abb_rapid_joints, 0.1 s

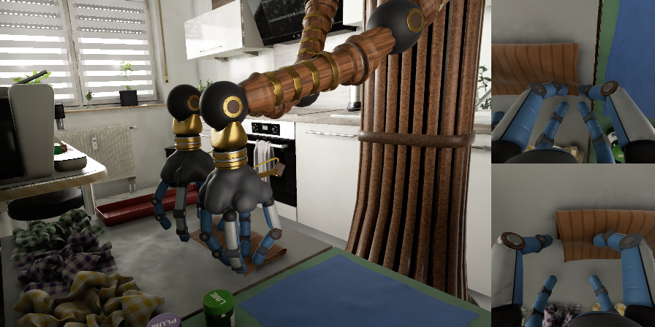R joints -17 28 24 69 -11 -92 -40, 752 -208 794, 3 0 -100, 81 58 2, 111, tips 0 -66 179, 65 0 179, 0 65 179, -66 0 179. L joints -18 50 -6 28 5 -81 -35, 795 -3 793, -7 1 -100, -57 82 5, 34, tips 0 27 179, 27 0 179, 0 -27 179, -26 0 179. Torso joints 493. Base. Camera 1197 411 1100, -70 -68 -22, -69 72 -5
T_ROB_R: MoveAbsJ [-17.3,27.7,23.8,68.9,-10.6,-92.1,-40.3], vmax, fine, tool0;
T_ROB_R: g_MoveTo 111.2;
T_ROB_R: Set_thumb [0.0,-65.7,178.9];
T_ROB_R: Set_index [65.3,0.0,178.6];
T_ROB_R: Set_middle [0.2,65.1,179.0];
T_ROB_R: Set_ring [-65.7,0.0,179.0];
T_ROB_L: MoveAbsJ [-17.8,49.7,-5.7,27.9,4.7,-80.8,-34.6], vmax, fine, tool0;
T_ROB_L: g_MoveTo 33.7;
T_ROB_L: Set_thumb [0.0,26.7,178.7];
T_ROB_L: Set_index [27.0,-0.3,178.9];
T_ROB_L: Set_middle [0.3,-26.7,179.2];
T_ROB_L: Set_ring [-26.3,0.0,179.0];
Set_torso [493.5];
Set_base [0.0,0.0,0.0];

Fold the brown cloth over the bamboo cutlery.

T_ROB_R: MoveAbsJ [-17.3,27.8,23.8,68.8,-10.6,-92.1,-40.3], vmax, fine, tool0;
T_ROB_R: g_MoveTo 111.8;
T_ROB_R: Set_index [65.4,0.0,178.7];
T_ROB_R: Set_middle [0.2,65.3,179.0];
T_ROB_L: MoveAbsJ [-17.2,49.9,-5.6,27.8,4.8,-79.9,-35.7], vmax, fine, tool0;
T_ROB_L: g_MoveTo 34.0;
T_ROB_L: Set_thumb [0.0,26.6,178.8];
T_ROB_L: Set_index [28.0,-0.4,179.3];
T_ROB_L: Set_middle [0.4,-26.9,179.2];
T_ROB_L: Set_ring [-26.8,-0.5,178.6];
Set_base [-0.2,0.0,0.0];
